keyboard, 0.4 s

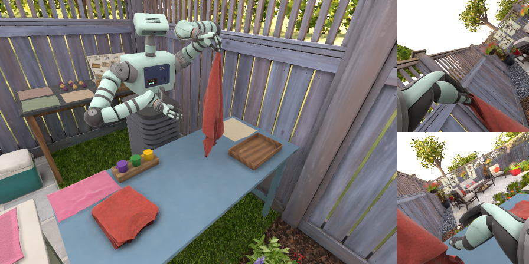R -71 464 915, 96 29 5, 5 0 -100, 36, tips 13 15 105, 17 63 105, 4 64 105. L 101 160 982, 60 76 -23, -71 64 28, 0, tips 13 -34 106, 18 -44 106, 4 -41 106. Base. Camera 775, 2 53 85, 100 -4 0

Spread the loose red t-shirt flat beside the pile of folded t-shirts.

L> d16 f1 w10 q13
